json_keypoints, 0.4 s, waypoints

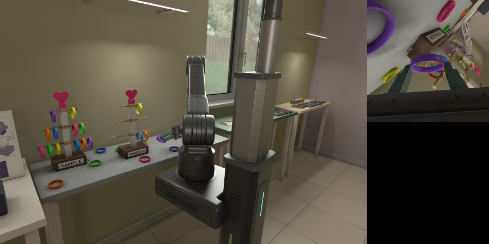R 479 -211 78, 48 82 -31, -52 55 66, 60. Base. Camera -419 636 522, 63 -73 -27, -75 -66 3
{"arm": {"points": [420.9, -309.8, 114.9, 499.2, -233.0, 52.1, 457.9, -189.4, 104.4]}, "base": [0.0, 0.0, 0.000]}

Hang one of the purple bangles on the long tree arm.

{"arm": {"points": [426.4, -326.1, 104.0, 512.2, -244.8, 61.2, 488.8, -219.6, 127.5]}, "base": [0.0, -0.1, 0.000]}
